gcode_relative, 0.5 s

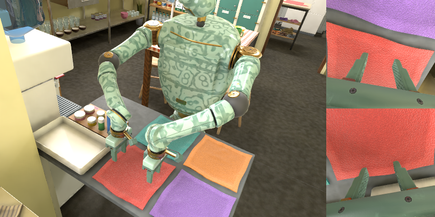R 574 -75 56, 0 0 -100, 100 -1 0, 50. L 582 101 55, 0 0 -100, 100 0 0, 50. Base. Camera 1133 364 816, -74 -35 -58, -49 86 11

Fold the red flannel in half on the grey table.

T1 G91 G1 X-0.3 Y-0.3 Z-30.8
T2 G91 G1 X-0.3 Y0.2 Z-30.5
